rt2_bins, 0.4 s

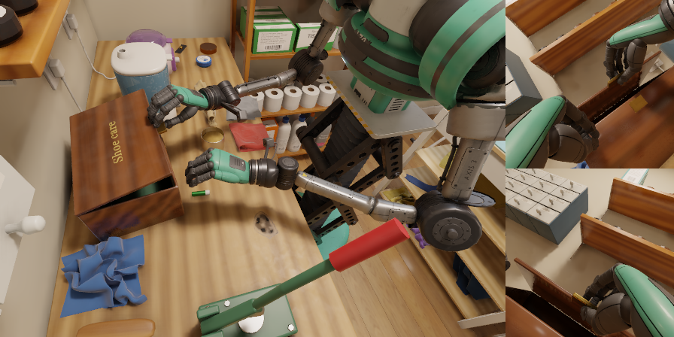R 563 -18 184, 81 40 -42, 38 19 91, 3, tips 15 40 123, 21 58 124, 4 58 125, -13 57 122, -27 56 109. L 504 96 122, 79 -19 -58, -57 14 -81, 0, tips 15 -41 124, 21 -51 125, 4 -50 124, -12 -50 121, -27 -53 110. Base. Camera 509 480 614, -24 -58 -78, -96 26 10

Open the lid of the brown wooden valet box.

0 126 135 128 128 128 118 255 130 129 127 128 128 128 128 128 128 128 128 128 128 128 128 128 128 128 128 128 128 255 128 128 128 128 128 128 128 128 128 128 128 128 128 128 128 128 128 128
